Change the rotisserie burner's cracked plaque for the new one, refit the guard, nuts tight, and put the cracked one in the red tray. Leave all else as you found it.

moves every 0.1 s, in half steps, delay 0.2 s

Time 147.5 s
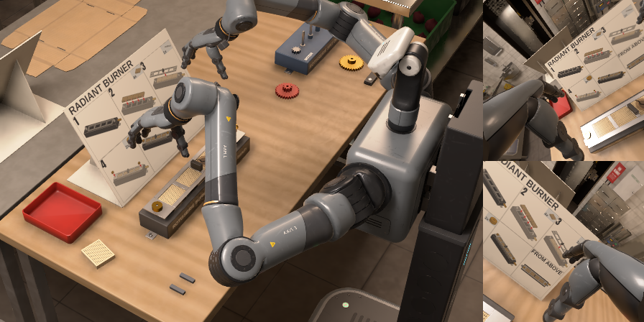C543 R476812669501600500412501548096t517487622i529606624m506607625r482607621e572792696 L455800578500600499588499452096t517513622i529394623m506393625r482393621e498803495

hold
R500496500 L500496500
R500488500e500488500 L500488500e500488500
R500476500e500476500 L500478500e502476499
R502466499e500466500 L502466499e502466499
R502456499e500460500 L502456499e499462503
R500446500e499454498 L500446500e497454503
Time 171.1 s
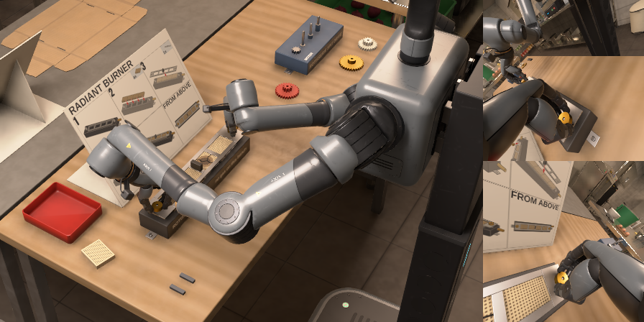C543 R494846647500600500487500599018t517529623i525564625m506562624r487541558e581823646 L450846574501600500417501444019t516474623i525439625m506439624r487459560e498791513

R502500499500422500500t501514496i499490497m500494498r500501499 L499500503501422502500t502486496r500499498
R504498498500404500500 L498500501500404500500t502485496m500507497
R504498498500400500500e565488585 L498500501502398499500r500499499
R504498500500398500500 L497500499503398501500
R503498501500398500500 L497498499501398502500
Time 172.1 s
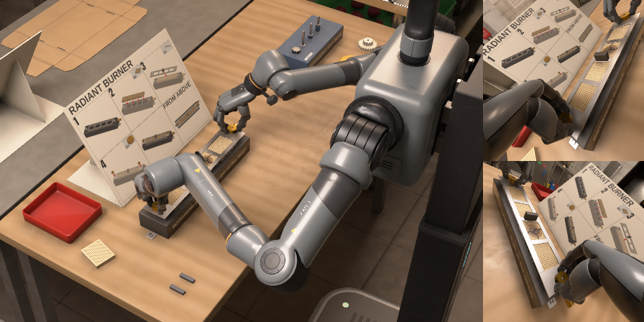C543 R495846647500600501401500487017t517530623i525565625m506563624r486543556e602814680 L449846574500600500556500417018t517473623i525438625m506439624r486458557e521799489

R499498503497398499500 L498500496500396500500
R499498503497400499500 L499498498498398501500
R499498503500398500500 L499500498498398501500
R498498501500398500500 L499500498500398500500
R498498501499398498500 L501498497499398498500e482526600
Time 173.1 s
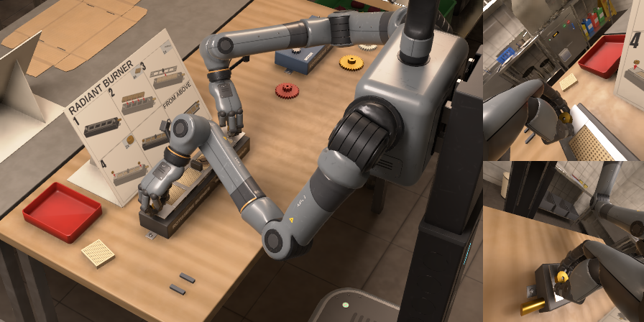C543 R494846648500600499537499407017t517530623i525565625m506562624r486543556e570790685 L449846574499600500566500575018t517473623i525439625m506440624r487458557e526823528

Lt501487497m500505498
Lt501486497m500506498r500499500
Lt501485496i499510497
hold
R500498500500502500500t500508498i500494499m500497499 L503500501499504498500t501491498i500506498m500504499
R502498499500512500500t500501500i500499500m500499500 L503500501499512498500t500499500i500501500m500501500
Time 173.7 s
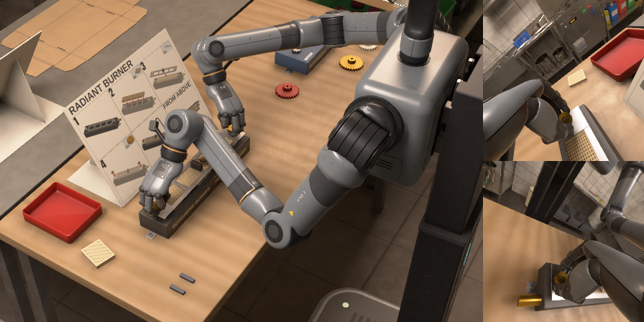C543 R494846648500600500551500414017t517529623i525564625m506562624r486543556e564788681 L449846574499600500554500584018t517474623i525439625m506439624r486457557e527823537

R504498498500532500500t500499500i500501500m500501500 L501500502500532500500t500501500i500499500m500499500
R504498498501560502500t500499500i500501500m500502500 L501500502501562502500t500502500i500499500m500498500
R504500498500582500500t500499500i500502500m500502500 L501500502501584502500t500502500i500498500
R504500498500592500500t501499500i500503500m500503500 L501498502500592500500t500503500i500497500m500498500e518492404
R503500497498594501500t501497500i500504500m500504500 L501498502500592500500t500505500i501493500m500493500r500502503
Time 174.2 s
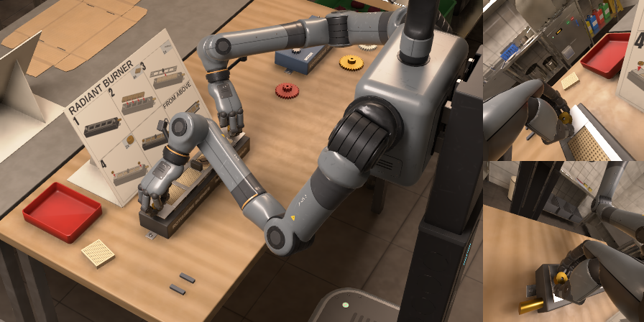C543 R494846647500600500528500404021t516527623i525566625m506563624r486543556e570790685 L448846574500600500573501568022t517475624i525437625m506438625r486457557e529824530

R501500497498594501500 L500498500501592502500t500503500r500501505
R499502498500594500500 L500498500503594501500t500499500r500501505
R499502498501594502500t500500499i500501500m500502500r500499504 L502498499502594499500r500501506e496456414
R501500497499594503500t500501500m500502500r500498506e559540489 L501498497502592499500
R501500497499594503500i500500499r500497507 L499498498503594501500r500501504
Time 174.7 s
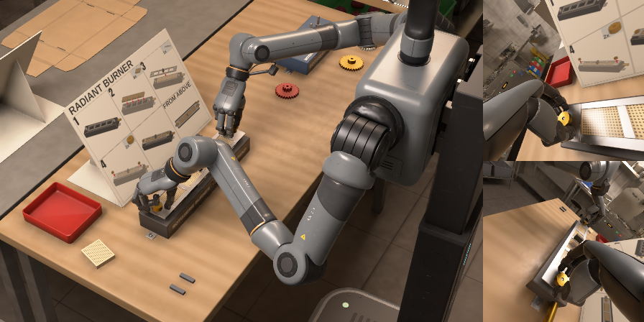C543 R495846647501600500445501416029t517523624i526570625m506568625r486543556e590796692 L449846574500600499599500488032t517479624i526430625m506430625r487458561e532819507

R499502498501594502500r500499506 L500498500503594501500
R497502499501594502500r500500504 L499498498502592499500
R498502501500594500500t500499500 L497498499502592499500e450446485
R498502501500594500500r500500502 L497498499502592499500
R500502500502594499500r500500501 L499498498500592500500
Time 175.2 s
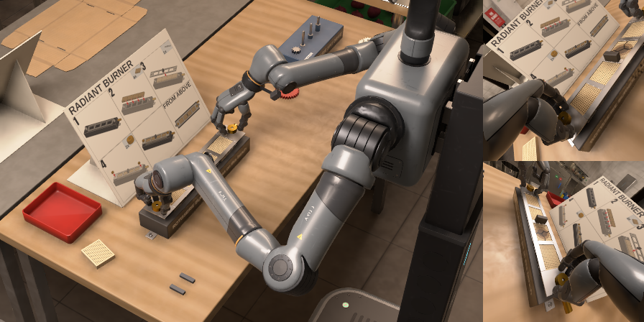C543 R495845647500600500401500488029t517524624i526570624m506570625r487540565e601809684 L450846574500600499555500416031t517477624i526430625m506430625r487460566e524804490

R500502500502594499500 L499498498500594500500
R498502501502594499500 L499498498502594499500
R499502503502594499500 L500498500501594497500
R499500503502594499500 L500498500499594498500
R499500503502594499500 L500498500498594501500
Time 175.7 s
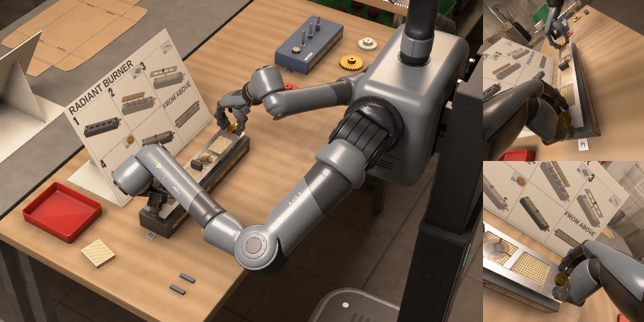C543 R494846647500600499427501568030t517523624i526570624m506570625r487540567e593821665 L450846574499600500472500404031t517477624i526430625m506430625r487460566e509796498

R500500500503578497500 L500498500500580500500
R502500499503544497500 L500498500499544498500
hold
R504500498
hold
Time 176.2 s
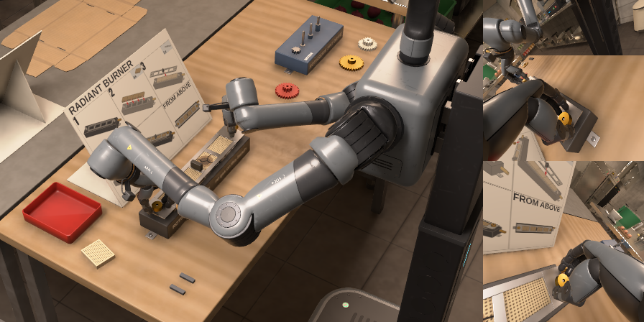C543 R493845648500600500489500599030t517523624i526570624m506570625r487540567e580822647 L450846573500600501416501446031t517477624i526430625m506430625r487460566e498792513

hold
Rt500502500i500499500m500498500 Lt500498500i500503500m500502500
Rt500505500i500496500m500495500 Lt500495500i499506500m500506500
R500500500m500495500 Li499507500
Rt499500500i500496500m500495500 Lt500495500i499507500m500506500
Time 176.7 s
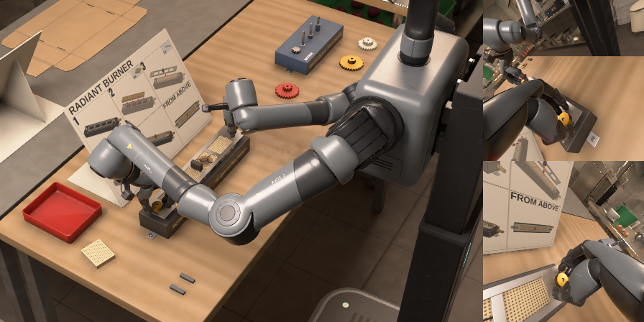C543 R494846648500600500490500599030t517523624i526570624m506570625r487540567e579822647 L450846573501600500416501446030t517476624i526430625m506430625r487460566e498792514

Rt500499500i500496500m500495500 Lt500501500i499507500m500506500
Ri500496500m500495500 Li499507500m500506500
Ri500496500m500499500 Lt500497499i500503499m500502499
Ri500496501 Lt501489498i500503498m500503498r500500499
Ri500496500m500501499 Lt501482496i500505497m500505497r500500497
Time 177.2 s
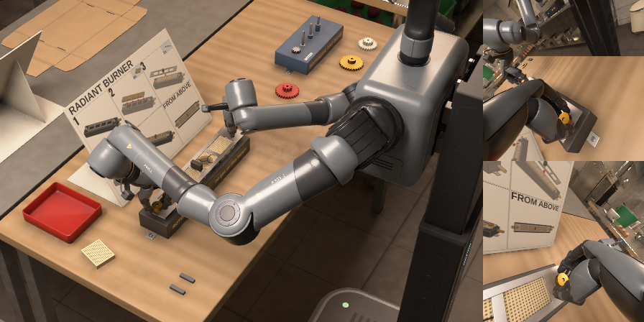C543 R494846648500600500490500599022t517524624i525564624m506563625r487540567e579822647 L450846573501600500416501446020t517475624i525440626m506438626r487460566e498792514

Rt500504499i500500499m500497499 Lt501481495i499507497m500507497
Rt500509498i500497498m500495498r500500498 Li499508497r500500497
Rt501514497i500495498m500493498r500500497 Lm500508496r500500497
R500500500500498500500t501514496i499493498m500493497 L501500502500498500500
R502500499500468500500t501514497r500500497 L501500502500468500500r500500497
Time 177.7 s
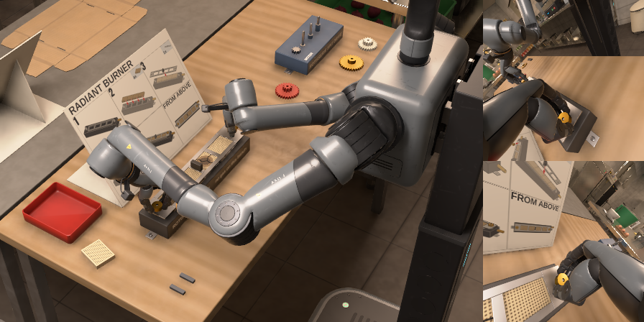C543 R494846648500600500490500599020t517525623i525562624m506562624r487540566e579822647 L450846573501600500416501446017t517472624i525440625m506438625r487459563e498792514

R502498499500430500500m500492497r500500497 L501500502500430500500
R503498497500410500500 L501498502500410500500r500499497
R503500497500406500500t501514496r500500497 L499498503500406500500
R503500497498404501500t500514496i499492497m500491496 L498500501502404499500
R504500498498404501500r500501497e556476580 L498498501503404501500r500499498
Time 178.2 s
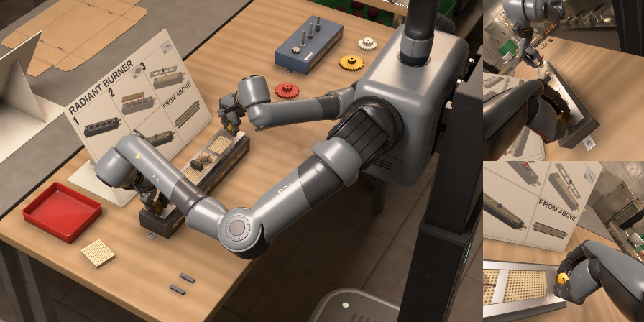C543 R494846647500600501442500582018t518527623i525562624m506562625r487540561e591823660 L450846574501600499453500411017t516472623i525440624m506437624r487459559e507795500

R504500498500404500500 L496498502501404502500
R502498499500404500500 L496500500500406500500e555520466
R502498499498404501500i499492498r500501498 L496500500502404499500
R503500501497404499500 L496500500503404501500e551550506
R503498501499404498500 L497500499501404502500
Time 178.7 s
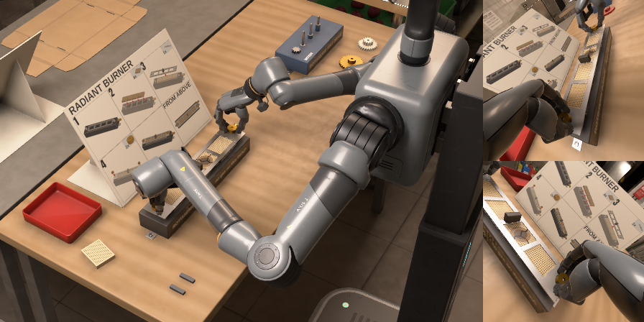C543 R494846646500600501400500506018t517528623i525561624m506562625r487541558e601813680 L450846574501600500540500408017t517472623i525439625m506437624r486458556e522800489

R503500501500404500500 L496500500500404500500
R501500502498404501500 L495500498500404500500
R501498502499404498500e444456517 L497498497498404501500
R501498502499404498500 L497500497498404501500
R501500502499404498500 L497500497498406501500
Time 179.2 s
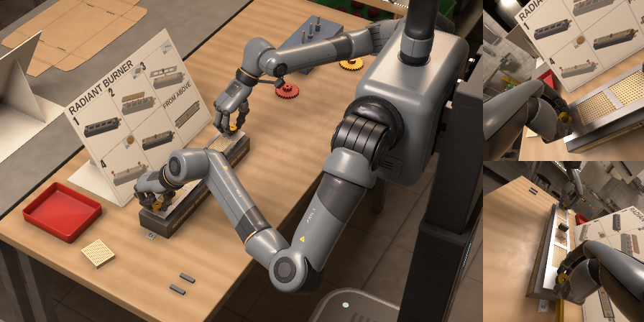C543 R495846647499600501427500432018t517527623i525561624m506562624r487542556e596800691 L449846575500600501594500465017t517472623i525440624m506437624r486458556e530813498

R501498502499404498500 L498500496500406500500
R499498503499404498500 L498500496499404498500
R499498503499404498500 L498500496499404498500e476508598
R499498503502406499500 L501500497497408499500
R498498501502436499500 L501500497497438499500e492500576
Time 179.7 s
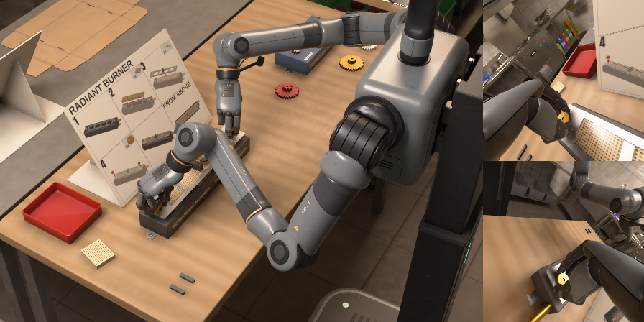C543 R495846647499600500507500400018t517527623i525561624m506562624r487542556e576792688 L449846574500600501586500552017t517472623i525440624m506437624r486458556e529823522

L502500499
R500498500500494500500 L504500498500496500500
hold
hold
L500500500500500500500
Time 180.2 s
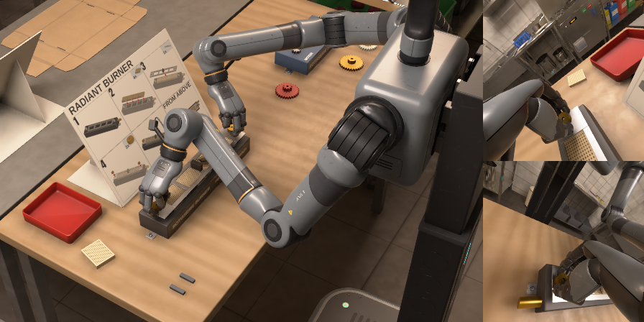C543 R495846648500600499551500414018t517527623i525561624m506562624r487542556e565788682 L448846574499600500553500585017t517472623i525440624m506437624r486458556e526823538

hold
hold
hold
L500500500500500500500
hold
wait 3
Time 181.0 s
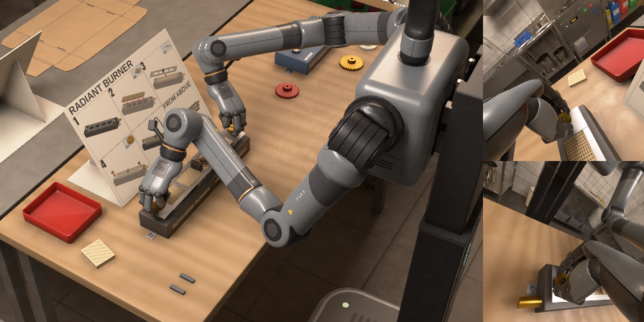C543 R495846648500600499551500414018t517527623i525561624m506562624r487542556e565788682 L448846574499600500552500585017t516472623i525440624m506437624r486458556e526823538

R499500498500510500500t500508498i500496499m500495498 L502500499500512500500t501491498i500505499m500505499
R499500498500524500500t500501500i500499500m500499500 L502500499500528500500t500499500i500501500m500501500
R499498498500552500500t500499500i500501500m500501500 L502500499500554500500t500501500i500499500m500499500
R499500498500578500500t500499500i500502500m500502500 L502500499500578500500t499502500i500499500m500498500
R501500497500592500500t500498500i500502500m500502500 L502500499500590500500t499502500i500498500m500498500e520494403
R502500499500594500500t500498500i500503500m500502500 L502498499500594500500t499502500i500498500m500497500
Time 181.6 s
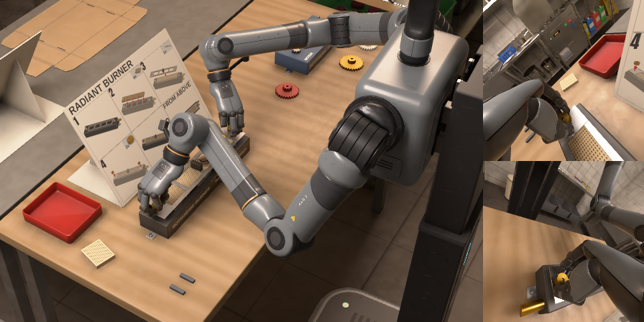C543 R495846647500600500525500403021t517525624i525562625m506563625r487542556e569790684 L448846574500600500575500566020t517474624i525438625m506436625r486458556e528824532

R500500500500592500500t500496500i500504500m500504500 L502498499501594502500t500503500i501492500m500495500r500501503
R499500498501594502500t500498500m500503500 L502500499501594502500i501492499r500502506
R499500498499594503500t500499500i500505500m500504500r500499504 L502498499503594501500t501500500i501494500r500502508e501460414
R499502498499592503500t500501500r500499505 L502498499502592499500t500499500i500499500
R499502498498592501500r500500507 L500498500503592501500r500500504
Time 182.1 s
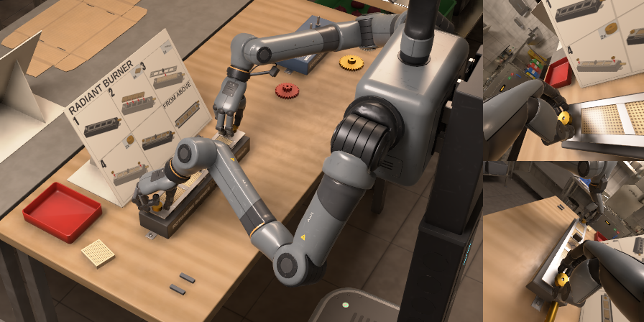C543 R495845647500600500435501424029t517522623i525568625m506568625r487542557e593798692 L449846574500600499597500476031t517478624i526429624m506431625r487460562e532817503

R499502498500594500500r500499506 L500498500503594501500
R499500498501594502500r500499505 L499498498502594499500r500500502
R499500498501594502500 L499498498500594500500
R499502498502594499500 L499498498500592500500e447454500
R498504501502594499500 L500498500502592499500
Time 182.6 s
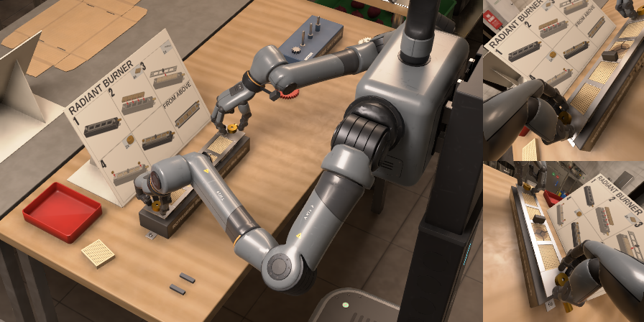C543 R495845647500600499400500491030t517523623i526570625m506570625r487540566e601808685 L450846574500600499552499415030t517476624i526430625m506430625r487460566e525804491

R498502501502594499500 L500498500502594499500
R499502503502594499500 L500498500502596499500
R499502503502594499500 L500498500501594497500
R500502500502594499500 L500498500499594498500
R500500500501594497500 L500498500500594500500
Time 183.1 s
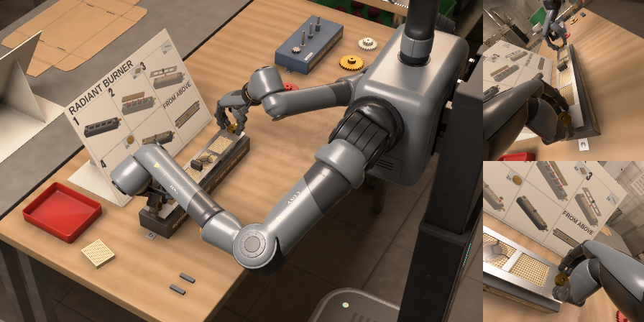C543 R494846647499600499436500577030t517523623i526570625m506570625r487540566e591822662 L450846574500600500461500408030t517476624i526430625m506430625r487460567e507795500

R499500503503588497500 L498498501500588500500
R500502500503554497500e461496443 L498498501499556498500
R501500497502520499500
hold
hold
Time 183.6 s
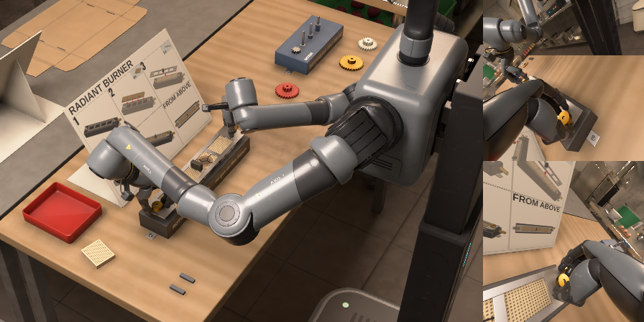C543 R493846648500600500490500599030t517523623i526570625m506570625r487540566e580822647 L449846574501600501416501446030t517476624i526430625m506430625r487460567e498792513

R502500499
hold
Rt500505500i500495500m500495500 Lt500494500i500505500m500506500
hold
Ri499495500m500495500 Li499506500m500506500
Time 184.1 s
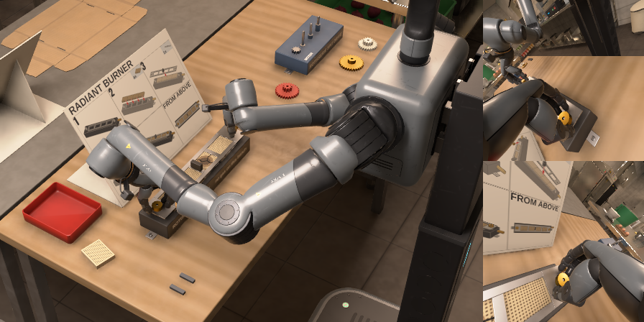C543 R494846647500600500490500600030t517523623i526570625m506570625r487540566e580822646 L449846573501600500416501446030t517476624i526430625m506430625r487460567e498792514

Rt500499500i499494500m500495500 Lt500500499i499506500m500506500
Rm500499500 Li499506500m500506500
Ri499494500 Lt501497499i500501499m500501499
Rt500502500i500499500m500498499 Lt501489498i500502499m500502498r500500499
Rt500507499i500497499m500495499r500500499 Lt501483496i500504498m500504497r500500497
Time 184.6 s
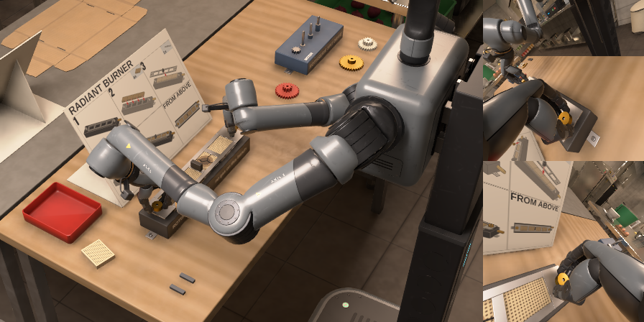C543 R494845648500600500490500600021t517525624i525562625m506564625r487540566e580822646 L450846574501600500416501446021t516476624i525438625m506438626r487460567e498792514

Rt501510498i500496498m500494498r500500497 Lt502480495i499507498m500507497
Rt501510498i500494498m500494498 L503498501t502482496r500500497
R502500499500478500500t501510497m500494497r500500497 L503498501500480500500t502483496i499508498m500508497r500500497
R502500499500440500500r500500497 L503500503500442500500r500500497
R504498498500414500500 L503498503500414500500r500500497
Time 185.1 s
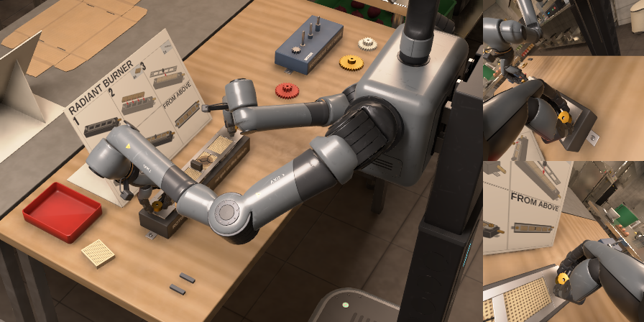C543 R493846647500600500488500599018t517527623i525561625m506563625r487540564e580822646 L449846573501600500417501444019t516473624i525437625m506438625r487460563e498792514

R503498497500406500500t500510498m500494498r500500497e559496579 L501498502500406500500
R503498497500404500500t500511498i499493498m500493498r500500497 L501500502500404500500r500499497
R504498498500404500500t500513497m500492497 L501500502503404501500
R504498498500404500500i499492497r500501498e548470577 L498498501503404501500
R502500499498404501500m500491496 L498498501501404502500r500499498e556518459
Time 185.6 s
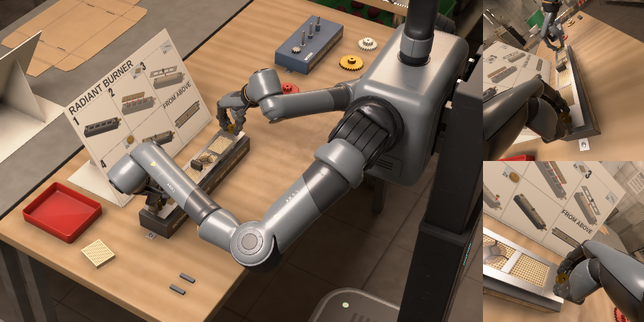C543 R494846647500600501420500560017t518528623i525561625m506563625r487540559e593822663 L450846574501600499482499402018t516473624i525438625m506438625r487459559e509795498

R502500499498404501500r500501499 L498500501501404502500
R503498501498404501500 L498500501503404501500
R503498501499404498500r500501499 L498500501502404499500e545558522
R501498502499404498500 L496500502500404500500
R501500502497406499500 L496500500500404500500
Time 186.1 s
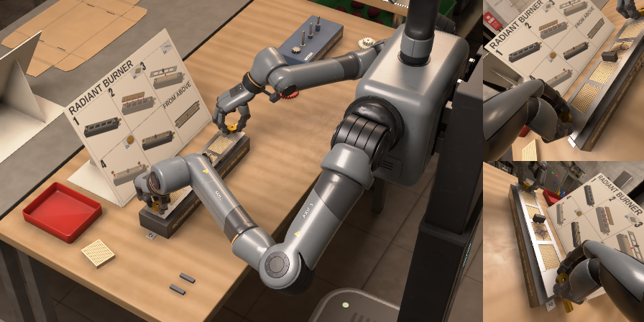C543 R495846646500600501406501466017t518528623i525561624m506563624r487542557e600807686 L449846574500600501572500431018t516472624i525438625m506438625r487458557e526805491

R501498502498406501500 L497500499500404500500
R501498502498404501500t499513496m500492497r500501500e439466506 L496500500498404501500
R501498502499404498500 L496500500497404499500
R499498503499404498500 L497500499497404499500
R499498503499404498500 L497500499497404499500
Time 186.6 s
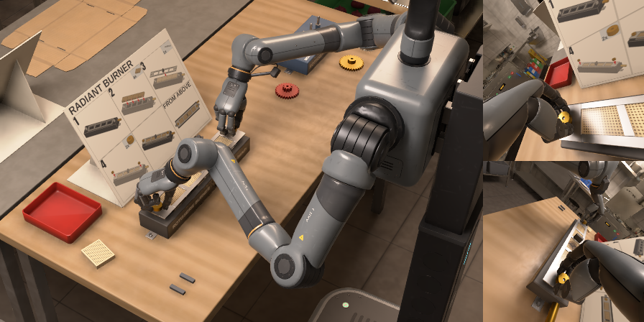C543 R495846647499600500458500409017t517528623i525560624m506563624r486543557e590797692 L449846574499600501600501504018t516473624i525438625m506438625r487458556e530818504

R499498503499404498500 L497500499499406498500
R498498501501406497500 L499500498499408498500
R498498501502426499500 L499500498497426497500e487498589
R499498498500462500500 L500500500497462497500
R499498498500488500500
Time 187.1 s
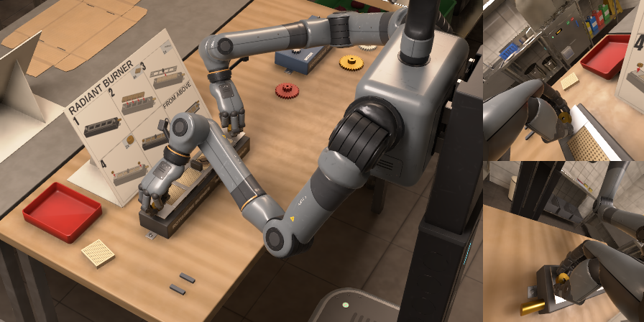C543 R495846648500600500542500409017t517528623i525560624m506563624r486543557e569790684 L449846574499600501562500578018t516473624i525439625m506438625r487458556e527824531

L502500499499498498500
Rt500509498i500496499m500494498 Lt503487497i500503499m500505498r500499500
Rt500511498m500493498
R499498498502504499500t500506499i500497500m500496499 L502500499500506500500t501493498i500502499m500503499
R499498498502514499500t500501500i500499500m500499500 L500500500500514500500t500499500i500501500m500501500r500501500
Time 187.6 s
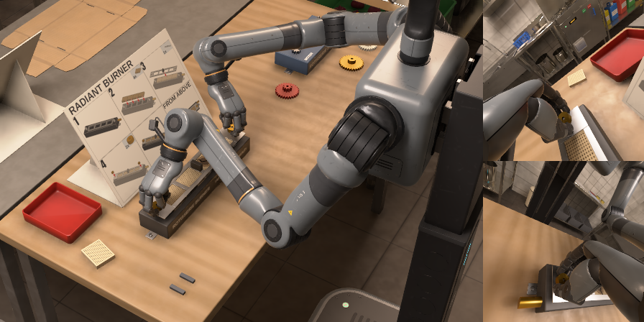C543 R495846648500600499551500414017t517528623i525560624m506563624r486543557e565789682 L448846574500600500553500585019t516473624i525438625m506438625r486458556e526823537

R498500496500534500500t500499500i500501500m500501500 L500500500500534500500t499501500i500501500m500499500
R498500496500564500500t500499499i500502499m500502499 L500500500500564500500t499501500i500499500
R499500498500584500500t500499499i500502499m500502499 L500500500500584500500t500502500i500498500m500498500
R499500498498592501500t500498500i500502500m500503500 L502500499500592500500t500502500i500497500m500497500
R499500498498594501500t500497500i500503500m500504500 L502500499501594502500t500505500i501493500m500494500r500501503e518482402
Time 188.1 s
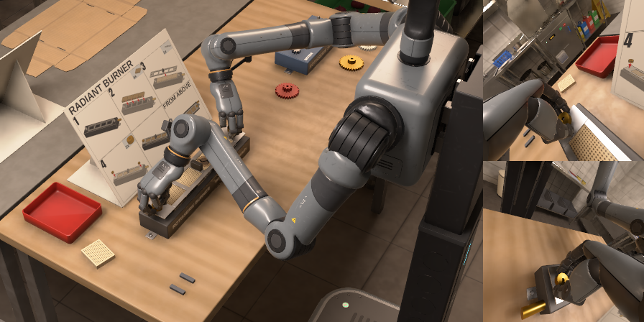C543 R495846647500600501510501401023t517524623i525563624m506565624r486543557e575792687 L448846574500600500584500554023t516475624i525436625m506436625r487458556e529824525

R500500500499594503500 L502498499501592502500t500502500r500501505
R500500500501594502500t500499500i500505500m500503500r500499502 L502498499502592499500i500496500r500501508
R499500498500592500500t500501500r500498506 L502500499502594499500t501498500
R499502498498592501500i500503500r500497507 L500500500503594501500r500500505
R499502498501592502500i500502500r500498506 L500498500503594501500
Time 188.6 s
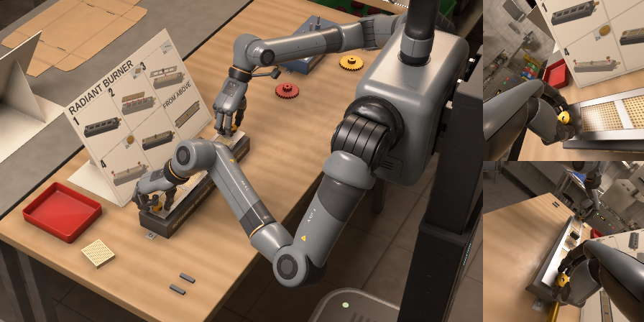C543 R495845647501600500430501429030t517522623i525568624m506569624r487542559e594799692 L449846574500600499595500470032t516478624i526430625m506430625r487460564e532817502

R499502498501592502500r500500504 L501498497502592499500
R498502501501594502500r500500503 L499498498500592500500
R498502501503594501500 L499500498502592499500
R498502501502594499500 L499500498502592499500
R498502501502594499500 L499498498502594499500
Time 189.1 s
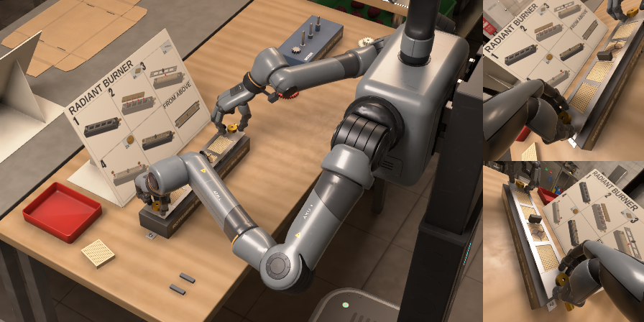C543 R494845646500600499400500499030t517523623i526570624m506569624r487540566e601810684 L450846574500600499546499411030t517477624i526430625m506430625r487459566e524804491

R499502503502594499500 L497498499502594499500
R499502503502594499500 L498498501502594499500
R501502502501594497500e440518426 L500500500499594498500
R501502502503594497500 L500498500499594498500
R499500503503594497500 L500498500499594498500
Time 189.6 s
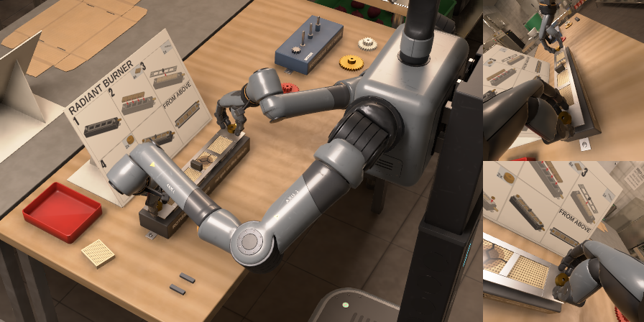C543 R494845647499600499435500576030t517523623i526570624m506569624r487540567e593821664 L450846574500600500462500407030t517476624i526430625m506430625r487459566e509795498

R500500500501574497500e450498422 L501498502500576500500
R502500499501538497500 L500498500500540500500
L502498499497512499500
hold
R500500500502500499500
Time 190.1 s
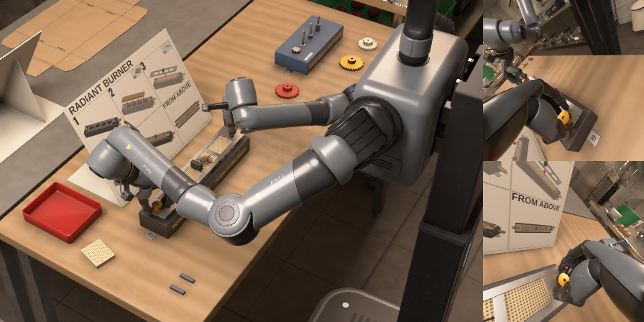C543 R493846648500600499490501599030t517523623i526570624m506570624r487540567e580822646 L449846573500600501416501446030t517476624i526430625m506430625r487459566e498792513

hold
hold
Rt500504500i500496500m500495500 Lt500494500i499506500m500506500
hold
Rt500504500i500496500 Lt500494500i499506500m500506500
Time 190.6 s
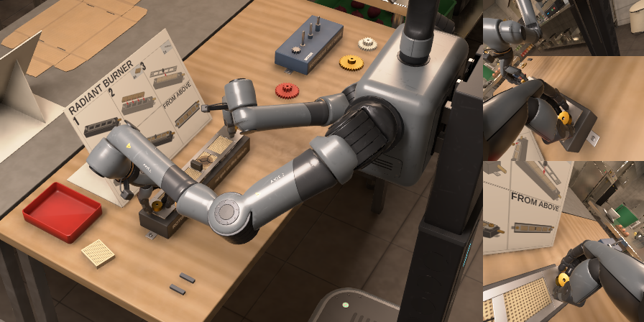C543 R493846648500600500490500600029t517524623i526569624m506569624r487540567e579822646 L450846573501600500416501446028t517476624i526431625m506431625r487459566e498792514

Rt500499500i500496500m500495500 Lt500499499i499507499m500506499
Ri500496500m500495500 Lt500500499i499507499m500506499
Ri500496500m500501500 Lt500494498i500502499m500502499
Ri500496500m500501500 Lt501486497i500503499m500503498r500500499
Ri500496500 Lt501480495i500505498m500504497r500500497
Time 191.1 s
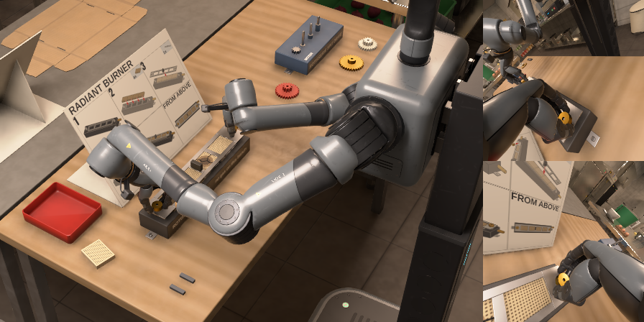C543 R494846648500600500490500599022t517524623i525563624m506563625r487540567e579822646 L450846574501600500416501446020t517475624i525438625m506438625r487459566e498792514

Rt500504500i500499500m500497500 Lt502479495i499507498m500507497
R502500499t500508499i500498499m500495499r500500498 Lt502481495r500500497
Rr500500497 Lt502482495i499508497r500500497
Rt501508498i500496498m500495498
R502500499500482500500t501509498r500500497 L503498501500482500500r500500497
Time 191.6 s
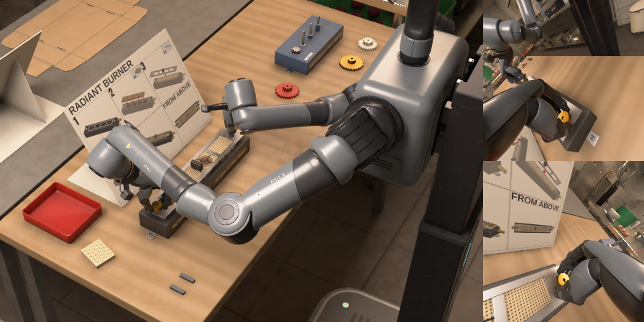C543 R493846648500600500490500599020t517526624i525562625m506563625r487540566e579822646 L449846573501600500416501446018t516472624i525437625m506437624r487459563e498791514

R502498499500444500500t501509498i500495499m500494498r500500497 L503498501500444500500
R504498498500416500500 L502498504501416502500r500499497
R503498497500406500500t500510498m500494498r500500497e562498580 L501498502501406502500
R503498497498404501500t500511497i500494498m500494497 L501498502502404499500
R503498497498404501500t499512497i499493498m500493497r500501497 L499498503502404499500r500499498
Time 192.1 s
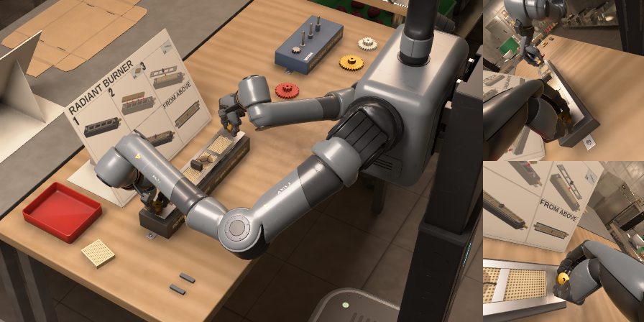C543 R494846647501600501440500580019t518527623i525562625m506563625r487540561e589823658 L450846574500600499455499411018t516472624i525438624m506437624r487459558e506795502

R504498498500404500500t500513496i499492497m500492496 L498498501503404501500
R502498499500404500500r500501498e537460578 L498498501503406501500e557520461
R502498499498404501500t500512497r500501499 L498498501502406499500
R502498499498404501500 L498498501500404500500e549544498
R502498499498406501500 L498498501500404500500
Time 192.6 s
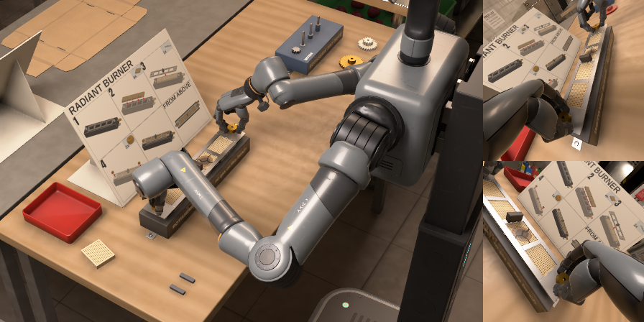C543 R494846646500600501400500503018t518528623i525562624m506563624r487541557e601814678 L450846574501600500542500409018t517471624i525437624m506437624r486458556e521799489

R501498502497404499500i500494498r500501499 L496498502501404502500
R501498502497404499500 L496498502500404500500
R501496502498404501500 L496498500500404500500
R501496502500404500500e437462506 L496498500498404501500
R498498501499404498500 L497498499498404501500
